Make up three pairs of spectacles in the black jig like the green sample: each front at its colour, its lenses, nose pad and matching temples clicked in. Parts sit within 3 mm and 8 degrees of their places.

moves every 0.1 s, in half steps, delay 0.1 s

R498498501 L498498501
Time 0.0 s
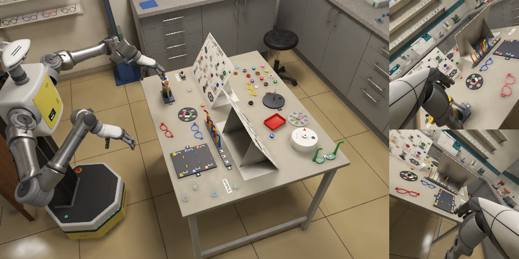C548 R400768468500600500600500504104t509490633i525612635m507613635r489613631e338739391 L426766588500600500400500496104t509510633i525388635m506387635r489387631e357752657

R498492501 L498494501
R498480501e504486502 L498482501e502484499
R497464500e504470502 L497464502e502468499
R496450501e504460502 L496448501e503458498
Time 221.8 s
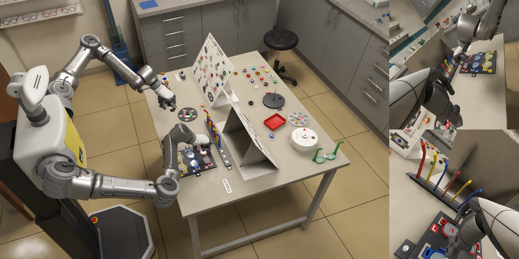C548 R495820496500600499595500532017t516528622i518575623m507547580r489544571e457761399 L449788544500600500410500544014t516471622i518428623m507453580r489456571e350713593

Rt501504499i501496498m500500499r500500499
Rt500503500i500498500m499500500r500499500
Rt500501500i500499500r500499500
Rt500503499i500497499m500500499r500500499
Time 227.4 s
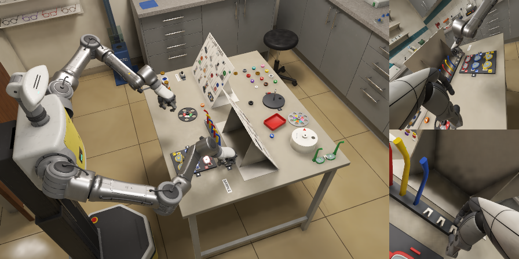C548 R525823476500600500595499531014t516529622i518572623m507546580r489543571e460757389 L449788544500600500410500544014t516471622i518428623m507453580r489456571e350713593

Ri500501501
Rt500502500i500499501
R498502497t501505500i500496501
hold
Rt501505500i501496500
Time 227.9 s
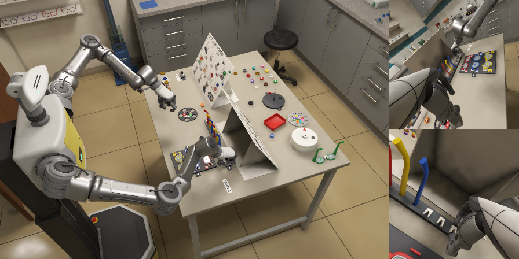C548 R526823477501600500595499530010t517532622i518570623m507546580r489543571e460757390 L449788544500600500410500544014t516471622i518428623m507453580r489456571e350713593

Rt501505500i501495500
Rt500499500
Rt500499500i500496501
Rt500503499i500499499
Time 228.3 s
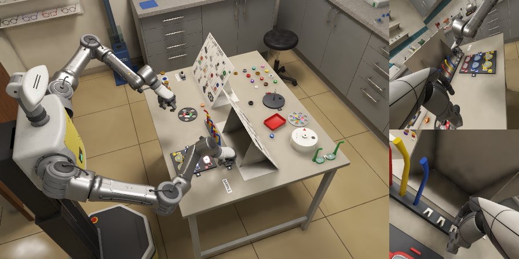C548 R525823476501600500595499530006t517534622i519566623m507546580r489543571e460757390 L449788544500600500410500544014t516471622i518428623m507453580r489456571e350713593

Rt501508498i500497499m500501498r500500498
Rt501510498i501496498m500500496r500500497
Rt500506498i500498499r500500497
Rt500505499i500496499m500500497r500500497
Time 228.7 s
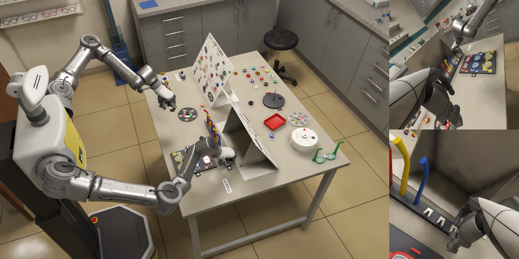C548 R525823476500600500595500530004t517536622i519566623m507547577r489543569e460757390 L449788544500600500410500544014t516471622i518428623m507453580r489456571e350713593

Rt500505499m500500497r500500497
Rt500506498i501495498m500500497r500500497
Rt500507498i501494498m500500497r500500497
Rt500508498i501493498m500500497r500501497
R498496497t500509498i501493498m500500497
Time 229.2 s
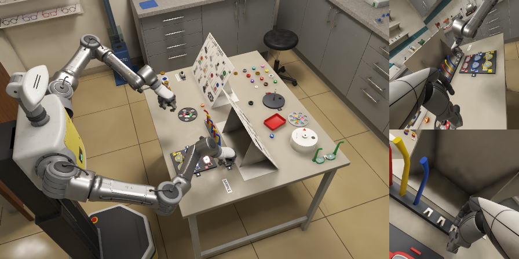C548 R525823476500600500595500530004t517536622i519565623m507547574r490544566e460757390 L449788544500600500410500544014t516471622i518428623m507453580r489456571e350713593

R498488497t500510497i501492497m500500497r500501498
R499480498t501510497i502491497m500501497r500501498e506484498
R496472498t501510497i502491496
R474466499t501510497r500501498
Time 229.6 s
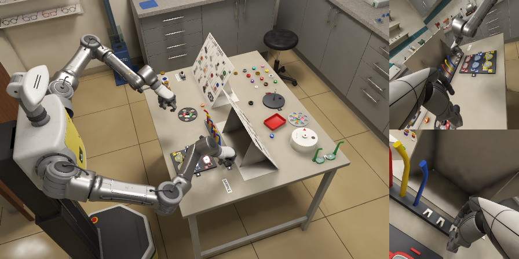C548 R525822476500600500595500530004t517536622i518566623m507547570r489545563e461756389 L449788544500600500410500544014t516471622i518428623m507453580r489456571e350713593

R447468499t500510497m500501499r499501499
R418478500t500510497
R400490501t500510496r500501499e492514476
R389498504t500510496
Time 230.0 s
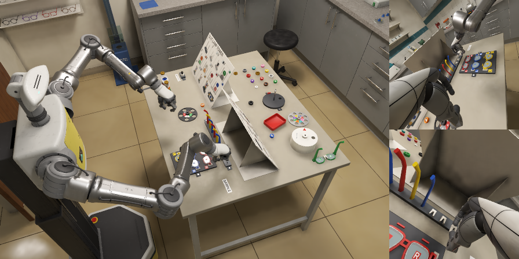C548 R516815477501600500595499530004t517537622i519565623m507549568r489546561e461756384 L449788544500600500410500544014t516471622i518428623m507453580r489456571e350713593

R388500502t500510496
R388500502t500509497
R392500501498498501500t500509497e486524498
R397500501t500509497e487522502
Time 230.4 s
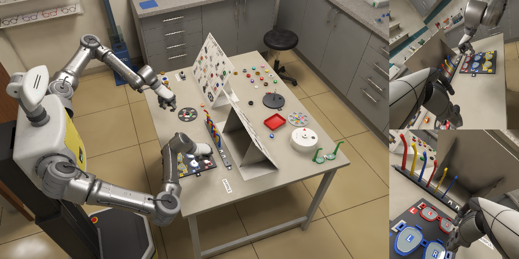C548 R493815478501600501595499530004t517537622i519565623m507549568r489547560e458761380 L449788544500600500410500544014t516471622i518428623m507453580r489456571e350713593

R401500503t500510497e486524508
R405502502500500503500t500510497e484528512
R415504502t500510497e485526513
R441514501t500510496
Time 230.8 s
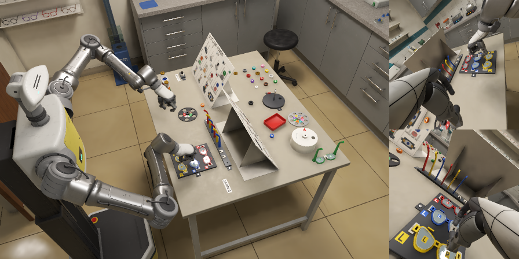C548 R473815478501600501595499530004t517537622i519565623m507549568r489547560e455766381 L449788544500600500410500544014t516471622i518428623m507453580r489456571e350713593

R469524498t500510496
R489518498t500510496
Rt500509497
Rt500509497
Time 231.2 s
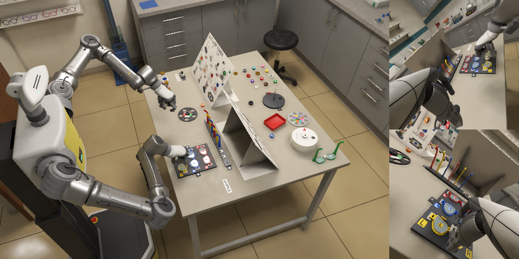C548 R465818478500600500595499530004t517537622i519565623m507549568r489547560e452770382 L449788544500600500410500544014t516471622i518428623m507453580r489456571e350713593

Rt500509497
Rt500510497
Rt500510497
Rt500510497
Rt500510496
R499500498t500510496
R499504498t500510496
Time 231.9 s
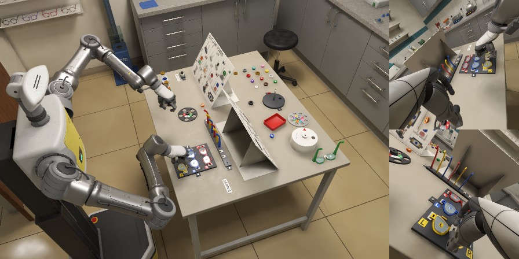C548 R465819479500600500595500530004t517537622i519565623m507549568r489547560e452770382 L449788544500600500410500544014t516471622i518428623m507453580r489456571e350713593

R499510496t500509497
R499510496t500509497
R500508497t500509497
R499504498t500510497
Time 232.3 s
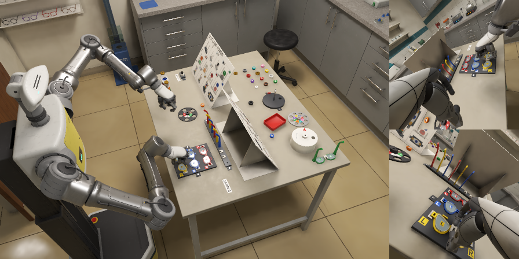C548 R465821478500600500595500530004t517537622i519565623m507549568r489547560e452771382 L449788544500600500410500544014t516471622i518428623m507453580r489456571e350713593

Rt500510497
Rt500509497
Rt501509497
Rt501510497
Rt501510497
Rt501510497
Rt501510497
Rt501507497i501493497
Rt500502499i500498499
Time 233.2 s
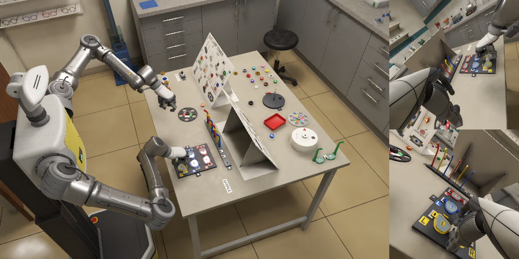C548 R465821478500600500595500530004t517537622i519565623m507549568r489547560e451771382 L449788544500600500410500544014t516471622i518428623m507453580r489456571e350713593

Rt500499500i500501500
hold
Rt500499500i500501500
Rt500499500i500501500
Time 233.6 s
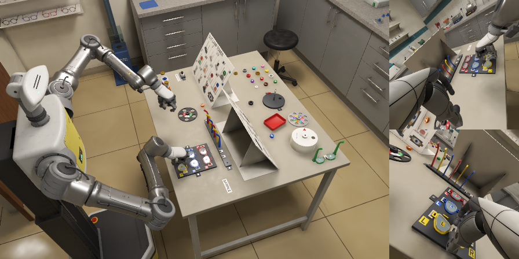C548 R465821478500600500595500530007t517535622i519567623m507549568r489547560e451771382 L449788544500600500410500544014t516471622i518428623m507453580r489456571e350713593

Rt500497500i500503500
Rt499494500i499505500m500499504r500499503
R499498498m500499506r500497506
Rt499497500i499502500m500500506r500497507
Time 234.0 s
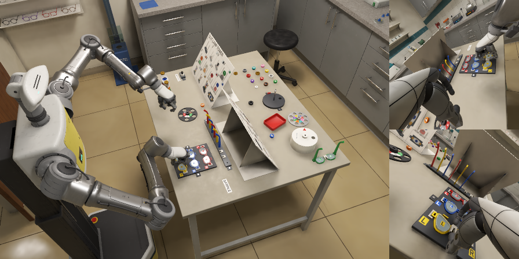C548 R465821478500600500595500530012t516531622i518571623m507548570r489546561e451771382 L449788544500600500410500544014t516471622i518428623m507453580r489456571e350713593

R499496498m500500507r500498507
R498488497m500500506r500500505
R495480496m499499505r500500504
R486484491
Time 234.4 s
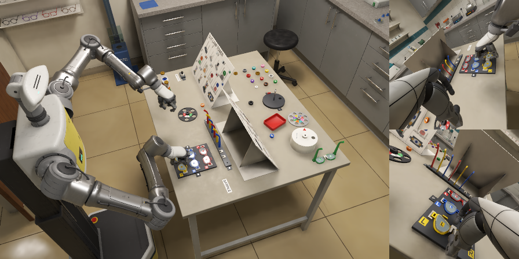C548 R465820478500600500595500530014t516529622i518572623m507548578r489544570e452771382 L449788544500600500410500544014t516471622i518428623m507453580r489456571e350713593

R476494488
R480508490
R491516494e497502500
R498522497i500500501
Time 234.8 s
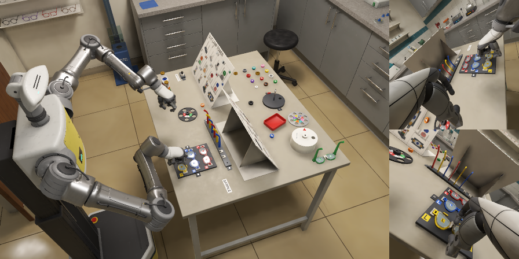C548 R462819477500600500595499530014t516529622i518572623m506547580r489543571e451772381 L449788544500600500410500544014t516471622i518428623m507453580r489456571e350713593

R499526496
R498530494i499501503
R496534495i499502505
R494534495i498503506
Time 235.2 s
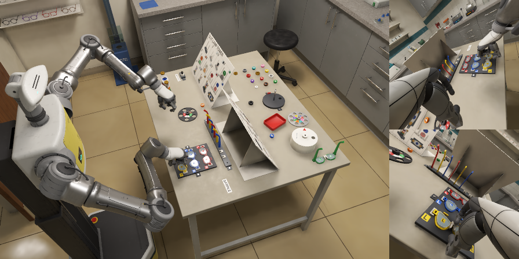C548 R463821477502600502595498530013t516529622i519569619m506547580r489543571e451772380 L449788544500600500410500544014t516471622i518428623m507453580r489456571e350713593

R490532493i498505508
R489532495i498506509
R490530497i498507509
R490524497i497508510
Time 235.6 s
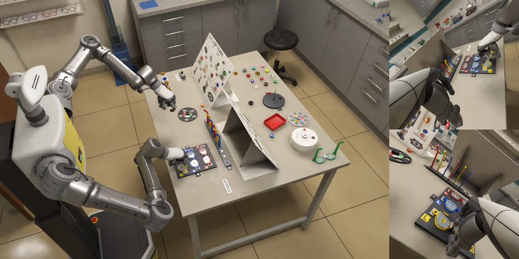C548 R463821477503600502595497530012t516529622i519569619m506547580r489543571e450773380 L449788544500600500410500544014t516471622i518428623m507453580r489456571e350714593

R490518497
R492510496
R494504495i498508507
R496498495
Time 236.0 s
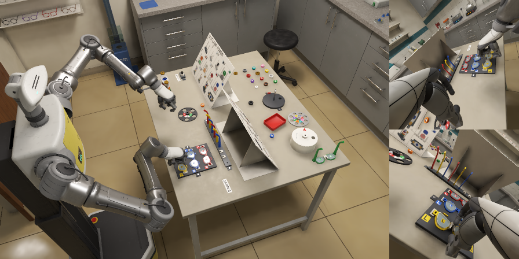C548 R462819477502600502595498530013t516529622i518570623m506547580r489543571e451772380 L449788544500600500410500544014t516471622i518428623m507453580r489456571e350714593

R496496495i498507504e506492505
R498498497
Ri499505501
Ri499504500
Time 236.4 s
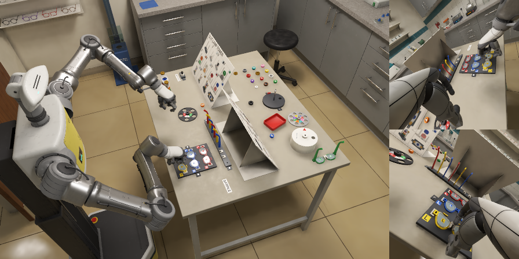C548 R461818477501600501595499531015t516529622i517574627m506547580r489543571e452771381 L449788544500600500410500544014t516471622i518428623m507453580r489456571e350714593

hold
Ri500502499
R500500497i500501499
R500498497i500500498
R503486498i500499498
R510472500i501497498
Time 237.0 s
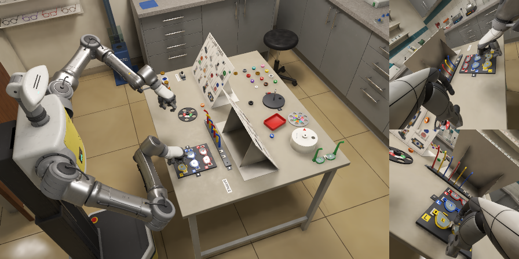C548 R462818477500600500595500530016t516529622i517576626m506547580r489543571e452771381 L449788544500600500410500544014t516471622i518428623m507453580r489456571e350713593

R540470503
R572478507e522466504
R596484510i500498500e526460506
R603486512i500499500e524462510
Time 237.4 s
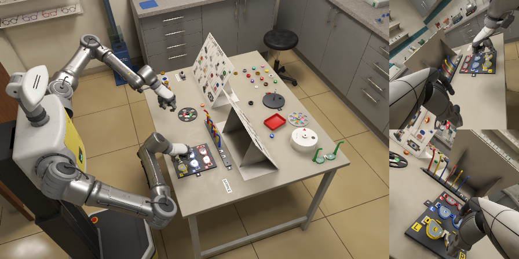C548 R467814478500600500595500530015t516529622i518574624m506547580r489543571e455767381 L449788544500600500410500544014t516471622i518428623m507453580r489456571e350713593

R604488511e519466513
R604488511e517468517
R599488510e516472523
R596488510e514474527
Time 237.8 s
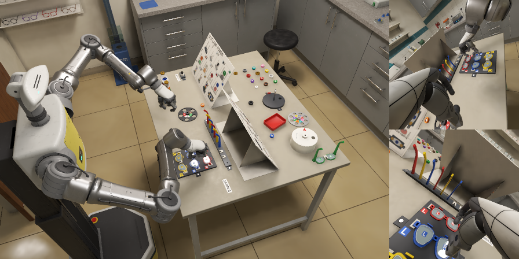C548 R489812481499600499595501530014t516529622i518573624m506547580r489543571e459759384 L449788544500600500410500544014t516471622i518428623m507453580r489456571e350713593

R593488509e512474531
R590490509e510476535
R586494509e508480539
R575500508
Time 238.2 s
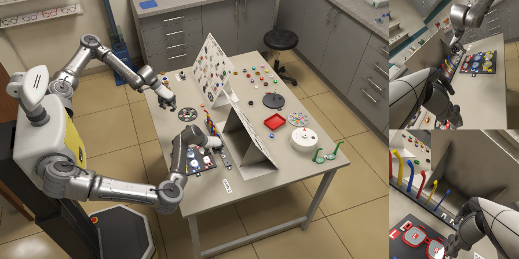C548 R509810483499600500595501530014t516529622i518573624m506547580r489543571e462753389 L449788544500600500410500544014t516471622i518428623m507453580r489456571e350713593

R550510504
R523520501
R504518499
hold
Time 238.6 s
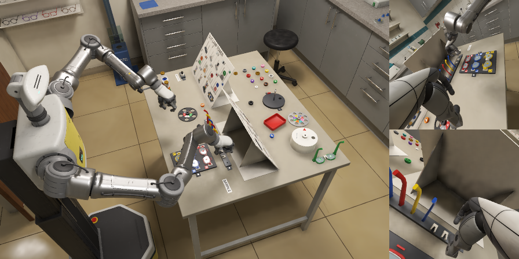C548 R523812485499600500595501531014t516529622i518573624m506547580r489543571e462752395 L449788544500600500410500544014t516471622i518428623m507453580r489456571e350713593

R498500497
hold
hold
hold
R498508497
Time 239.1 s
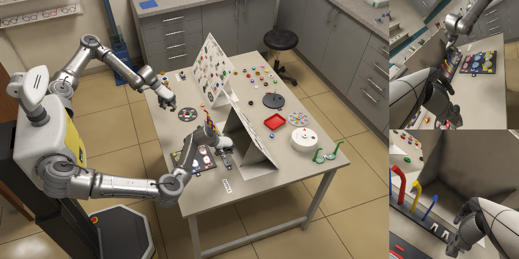C548 R523813485500600500595500530014t516529622i518573624m506547580r489543571e462753395 L449788544500600500410500544014t516471622i518428623m507453580r489456571e350713593

R496518498
R496530498
R498534497
R498532497
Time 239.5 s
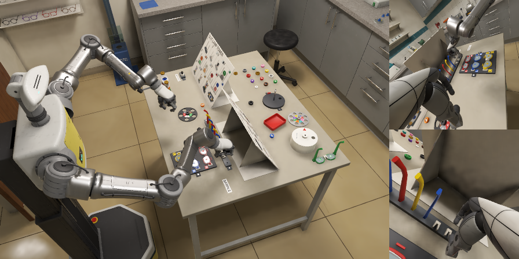C548 R523818485500600500595500530014t516529622i518573624m506547580r489543571e461755396 L449788544500600500410500544014t516471622i518428623m507453580r489456571e350713593

R498524497
R496518498
R499512498
hold
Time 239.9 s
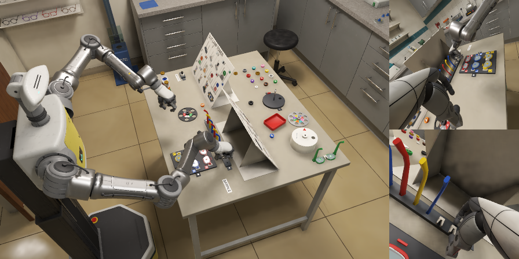C548 R523823485500600500595500530014t516529622i518572623m506547580r489543571e459758397 L449788544500600500410500544014t516471622i518428623m507453580r489456571e350713593

hold
R498504497498500501500
hold
Ri499501501
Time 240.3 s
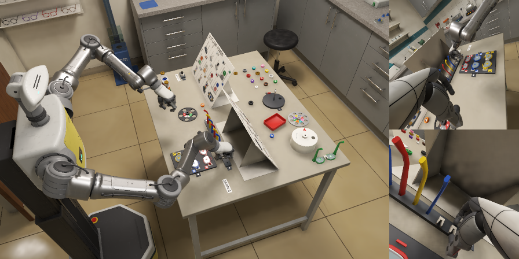C548 R523823485500600500595500530014t516529622i518572623m506547580r489543571e459758397 L449788544500600500410500544014t516471622i518428623m507453580r489456571e350713593

Rt500502500i499500501
Rt501505500i500496501
Rt501505500
Rt501505500
Rt500501500i500496501
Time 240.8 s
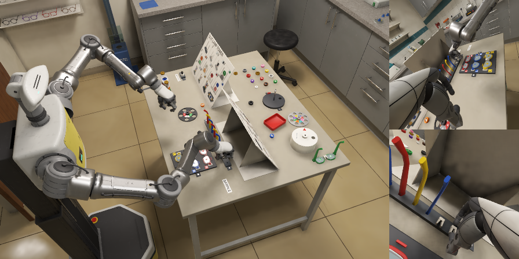C548 R523823485500600500595500531010t517533622i518570623m506547580r489543571e459758398 L449788544500600500410500544014t516471622i518428623m507453580r489456571e350713593

Ri500496501
Ri501495501
Ri501495500
Ri500495500
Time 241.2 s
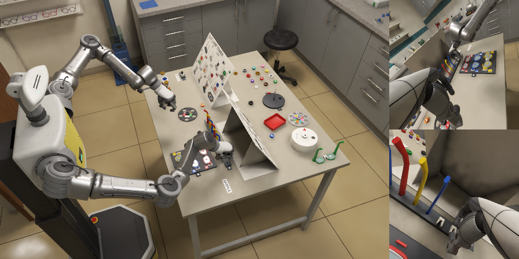C548 R523823485500600500595500530007t517533623i518567624m506547579r489543571e459758398 L449788544500600500410500544014t516471622i518428623m507453580r489456571e350713593

Rt500502499i499500500
Rt500506498i500497498m500500499r500500499
Rt501510497i501494497m500500497r500500497
Rt501511497i502491497
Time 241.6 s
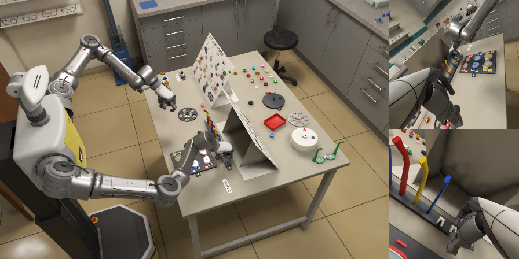C548 R523823485500600500595500530006t517533622i519565623m506547579r489544571e459758398 L449788544500600500410500544014t516471622i518428623m507453580r489456571e350713593

R498502497t501511497m500500497r500500497
Rt501510497m500500497r500500497
Rt501510497m500500497r500500497
Rt501510497m500500497r500500497
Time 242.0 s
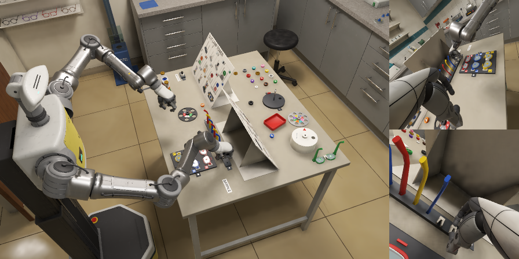C548 R523823485500600500595500530005t517534622i520564623m506547575r489544567e459758398 L449788544500600500410500544014t516471622i518428623m507453580r489456571e350713593

Rt501510497m500500497r500501497
R498496497
R498488497t501510497m501500497r500501497
R499478498e507486503
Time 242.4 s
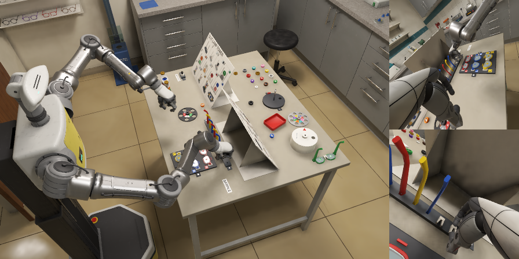C548 R523823485500600500595500530005t517534622i520564623m506547572r489544563e459758398 L449788544500600500410500544014t516471622i518428623m507453580r489456571e350713593

R493470497t501510497m500501497r500501498e509482499
R469466495500502500500e507488485
R442468495
R415478495500502500500t501510497m500501499r500501499
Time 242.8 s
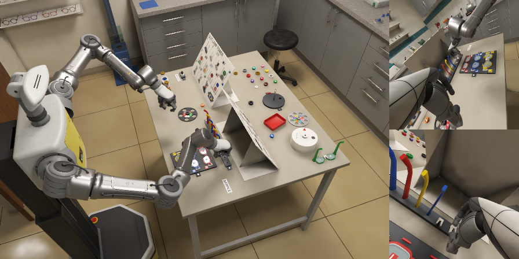C548 R520818485500600500595500530005t517534622i520564623m507548569r489545561e461755395 L449788544500600500410500544014t516471622i518428623m507453580r489456571e350713593

R396490493500504500500
R388498492e488526479
R389500494498502501500e488524487
R398500495498502501500e487524492
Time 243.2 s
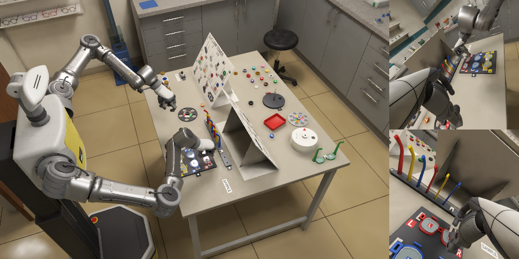C548 R498815484501600500596499528006t517534623i520564623m507549568r489546560e459760388 L449788544500600500410500544014t516471622i518428623m507453580r489456571e350713593

R408506492500504503500e484526499
R436514494
R468524496
R487520499
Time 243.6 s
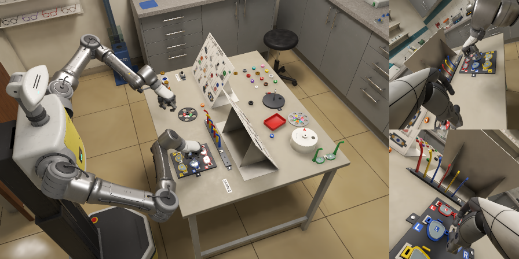C548 R482817483501600500597499526006t517534623i520564623m507549568r489546560e456765386 L449788544500600500410500544014t516471622i518428623m507453580r489456571e350713593

R494508499498500501500
hold
hold
hold
R499504496500502500500
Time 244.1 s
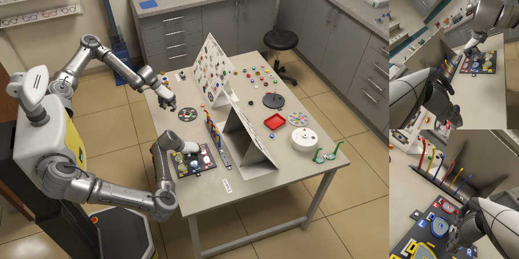C548 R481819484500600499597500526006t517534623i520564623m507549568r489546560e455767387 L449788544500600500410500544014t516471622i518428623m507453580r489456571e350713593

R499510496
R499512498500502500500
R499508498
hold
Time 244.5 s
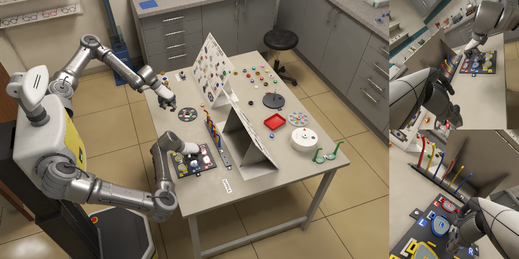C548 R481821483500600499597500525006t517535623i520564623m507549568r489546560e454767387 L449788544500600500410500544014t516471622i518428623m507453580r489456571e350713593

hold
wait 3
Rt501505498i500496498
Rt500499500i500499500
Ri500501500
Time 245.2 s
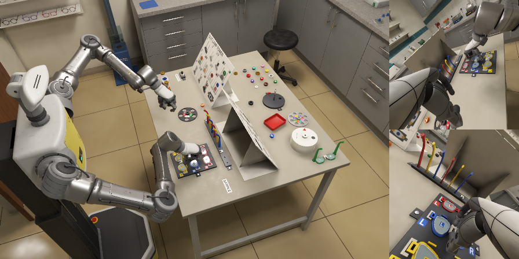C548 R481821483500600499597500525006t517535623i520564623m507549568r489546560e454768388 L449788544500600500410500544014t516471622i518428623m507453580r489456571e350713593

Rt500499500
Rt500499500i500501500
Rt500498500i500501500
Rt499495500i499505500m500500501r500500501
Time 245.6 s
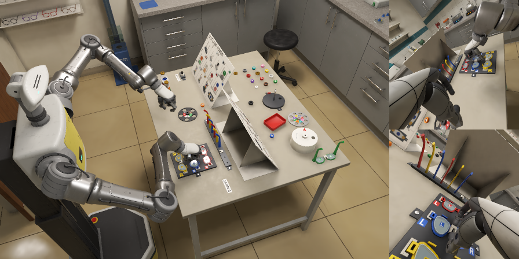C548 R481821483500600499597500525008t517533623i519566623m507549568r489546560e454768388 L449788544500600500410500544014t516471622i518428623m507453580r489456571e350713593

Rt500496500i499507500m500499506r500498505
Rt500498500i499505500m500498508r500497507
Rm500498508r500497507
R499494498m500500506r500499506
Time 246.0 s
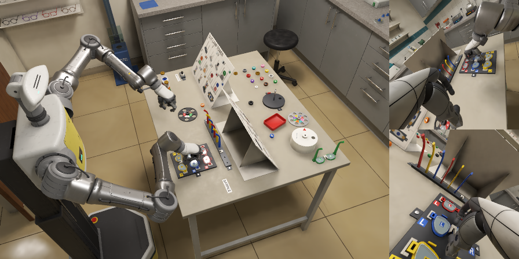C548 R481821483500600499597500525014t516529623i518572623m507547574r489544566e454768387 L449788544500600500410500544014t516471622i518428623m507453580r489456571e350713593

R498482497m500500504r500500504
R491480494m500501503
R480486492m500500502
R477500492r500500501
